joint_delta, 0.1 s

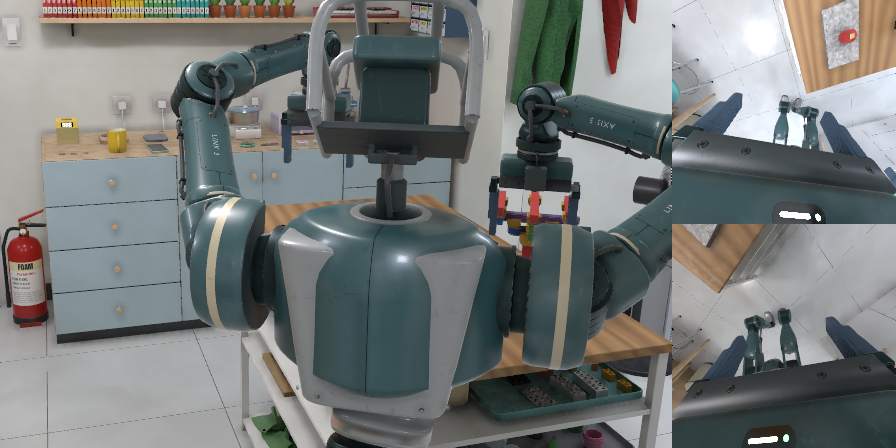R joints 128 45 -99 110 -59 98 -115, 378 -175 1144, 0 0 -100, 0 -100 0, 110. L joints 134 25 -126 61 131 -99 27, 534 224 1203, 0 0 -100, 0 -100 0, 110. Torso joints 384. Base. Camera -980 -165 1551, 93 22 -29, 23 -97 2

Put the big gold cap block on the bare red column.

L500500500501500500500500 B502535469
